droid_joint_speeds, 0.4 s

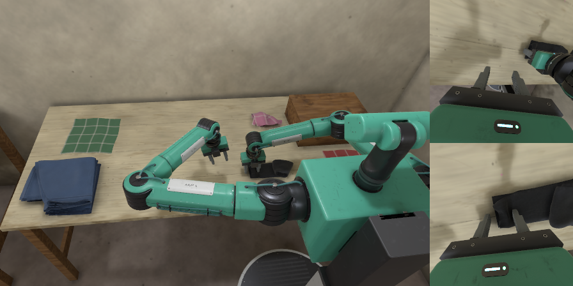R joints 78 -9 -105 77 -99 79 -92, 484 175 20, 0 -8 -100, 1 -100 8, 50. L joints 78 79 -85 122 -85 75 -137, 452 347 160, 0 -26 -97, 2 -96 26, 51. Torso joints 632. Base. Camera -359 505 1169, 67 -11 -74, -13 -99 3

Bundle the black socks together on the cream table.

[-0.03, -0.02, -0.02, -0.05, -0.02, -0.03, -0.02, 0.54, 0.00, 0.00, 0.00, -0.01, 0.00, 0.00, -0.01, 0.54, 0.000, 0.000, 0.000, 0.000]
